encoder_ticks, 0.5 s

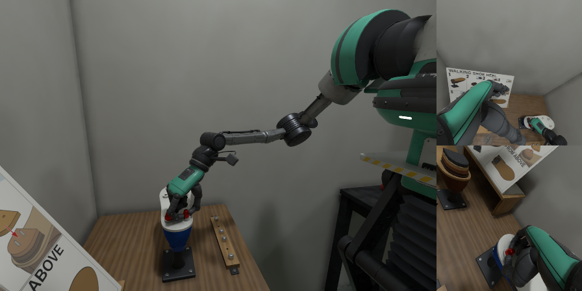R joints 10 41 -21 97 47 -56 -9, 478 -248 168, -1 0 -100, 89 46 -1, 4, tips 17 33 106, 18 60 108, 6 43 65, -9 40 59, -21 39 53. L joints 71 18 -25 100 57 -106 85, 498 30 646, -4 -73 -68, -93 -22 29, 96, tips 15 12 123, 21 -106 124, 4 -106 125, -13 -107 122, -28 -104 102. Torso joints 428. Base. Camera 514 262 494, -23 -94 -24, -97 23 2
2167,2513,1815,3153,2587,1413,1947,4,17,33,106,18,60,108,6,43,65,-9,40,59,-21,39,53,2852,2252,1764,3181,2694,848,3019,96,15,12,123,21,-106,124,4,-106,125,-13,-107,122,-28,-104,102,428,0,0,2048

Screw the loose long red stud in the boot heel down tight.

2219,2539,1777,3096,2748,1405,1726,9,17,29,107,18,64,108,6,43,67,-9,40,60,-21,39,53,2852,2252,1763,3180,2693,848,3019,96,15,12,123,21,-106,124,4,-106,125,-13,-107,122,-28,-104,102,428,0,0,2048
